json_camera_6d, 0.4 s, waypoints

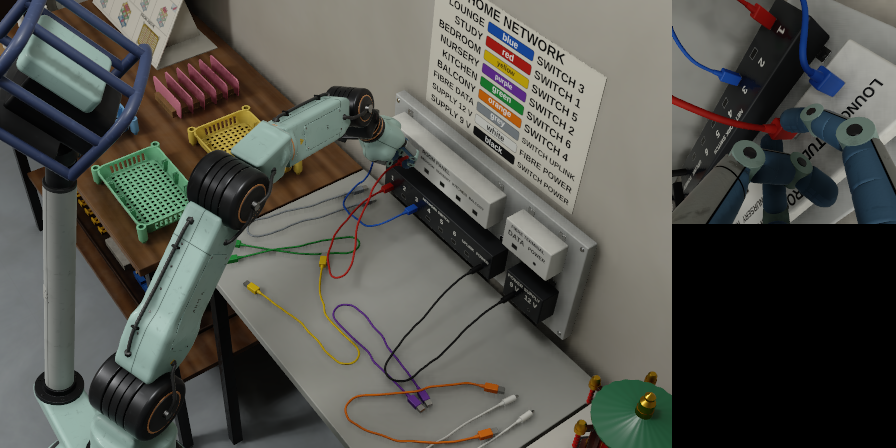R 138 -133 1901, 46 33 83, 62 -79 -3, 20, tips 0 28 102, 12 -2 143, -12 -4 141. Base. Camera 1465, 1 -72 -70
{"arm": {"position": [0.138, -0.133, 1.901], "rotation": [-0.641, -0.523, 0.562, 0.618, -0.786, -0.027], "gripper": 0.020, "thumb": [0.000, 0.028, 0.102], "index": [0.012, -0.002, 0.143], "middle": [-0.012, -0.004, 0.141]}, "base": [0.000, 0.000, 0.000]}

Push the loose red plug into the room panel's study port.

{"arm": {"position": [0.147, -0.137, 1.906], "rotation": [-0.641, -0.524, 0.562, 0.617, -0.787, -0.029], "gripper": 0.006, "thumb": [0.000, 0.028, 0.102], "index": [-0.010, -0.004, 0.130], "middle": [0.009, -0.001, 0.132]}, "base": [0.000, 0.000, 0.000]}
